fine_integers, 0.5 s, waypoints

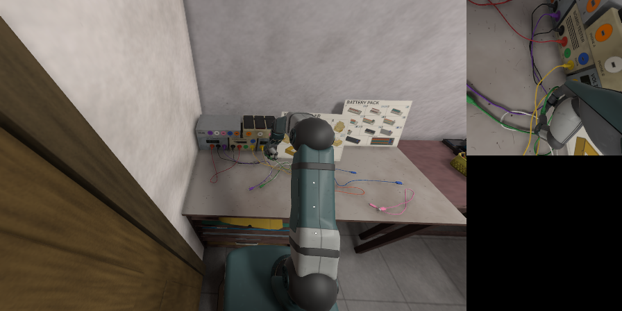R 620 -29 72, -40 -36 -84, 70 47 -53, 0, tips 17 35 106, 19 56 109, 6 45 63. Base. Camera 19 176 757, 68 3 -74, 4 -100 0
62020,-2925,7189,-13044,-25243,7773,22,1718,3524,10605,1894,5613,10876,641,4480,6262,0,0,0

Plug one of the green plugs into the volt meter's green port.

64958,-3068,6497,-5702,-31659,9927,14,1911,4725,10005,2094,4313,10079,641,4580,6162,-8,0,5
